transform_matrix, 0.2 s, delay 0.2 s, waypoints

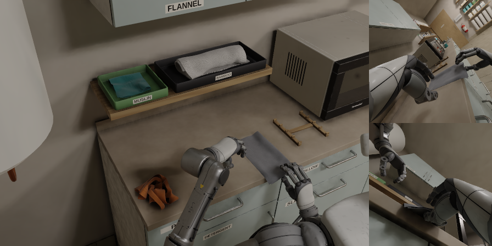R 550 -25 23, 96 23 14, -14 -3 99, 25, tips 15 30 134, 25 71 135, 6 71 135, -11 72 131. L 571 156 101, 35 -40 -85, -42 74 -53, 35, tips 14 -25 134, 25 -76 135, 7 -76 135, -11 -77 131. Base. Camera -330 543 996, 78 -18 -61, -23 -97 -1
right matrix: -0.236 -0.137 0.962 0.550 0.972 -0.026 0.235 -0.025 -0.007 0.990 0.139 0.023; gripper: 0.025; thumb: 0.015 0.030 0.134; index: 0.025 0.071 0.135; middle: 0.006 0.071 0.135; ring: -0.011 0.072 0.131
left matrix: -0.836 -0.423 0.350 0.571 -0.542 0.737 -0.403 0.156 -0.087 -0.527 -0.846 0.101; gripper: 0.035; thumb: 0.014 -0.025 0.134; index: 0.025 -0.076 0.135; middle: 0.007 -0.076 0.135; ring: -0.011 -0.077 0.131
base: 0.000 0.000 0.000

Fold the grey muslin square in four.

right matrix: -0.237 0.008 0.971 0.554 0.971 0.008 0.237 -0.026 -0.006 1.000 -0.010 0.015; gripper: 0.017; thumb: 0.016 0.034 0.134; index: 0.025 0.069 0.135; middle: 0.006 0.068 0.135; ring: -0.011 0.068 0.131
left matrix: -0.835 -0.423 0.351 0.571 -0.543 0.738 -0.401 0.155 -0.090 -0.525 -0.846 0.101; middle: 0.007 -0.075 0.135; ring: -0.011 -0.076 0.131
base: -0.001 0.000 0.000
